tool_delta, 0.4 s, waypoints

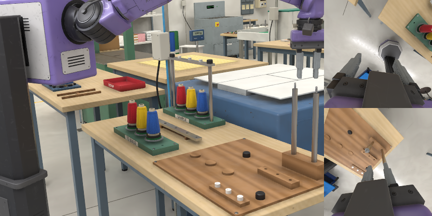R 400 229 1189, -1 100 0, 98 1 -18, 33. L -473 170 1759, 0 100 0, 81 0 -59, 94. Base. Camera 534, -1 25 97, 100 6 0

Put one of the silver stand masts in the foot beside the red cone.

R486521511499500490500 L500499500500500500500 B500500500
